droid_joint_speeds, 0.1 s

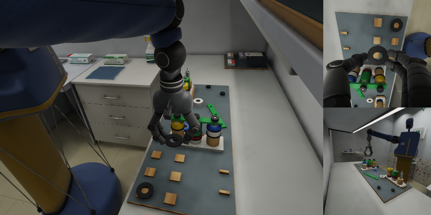R joints 120 65 -124 116 -80 8 -17, 637 -464 186, -1 -1 -100, -91 41 0, 49, tips 0 -36 176, 15 36 178, -15 34 178. Torso joints 704. Camera 561 -896 600, 9 82 -56, 98 -16 -8

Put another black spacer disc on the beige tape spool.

[-0.13, -0.41, 0.11, -0.01, 0.14, 0.06, 0.39, 0.78, 0.000, 0.000, 0.000, 0.000, 0.000, 0.000, 0.000, 0.000, 0.000, 0.002]
